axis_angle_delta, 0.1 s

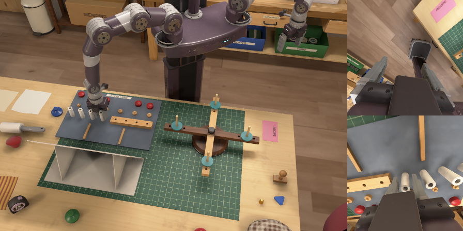R 96 -585 47, 0 1 -100, -57 -82 -1, 37. L 284 343 314, 0 0 -100, 0 -100 0, 94. Base. Camera 1168 -665 1311, -57 25 -78, 42 91 -1

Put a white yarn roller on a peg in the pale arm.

right position: 0.0 0.1 -0.2; rotation: -0.96 0.16 0.24 0.1; gripper: 0.0
left position: 0.0 0.1 0.0; rotation: -0.98 -0.21 -0.01 0.1
base: 0.0 0.0 0.0
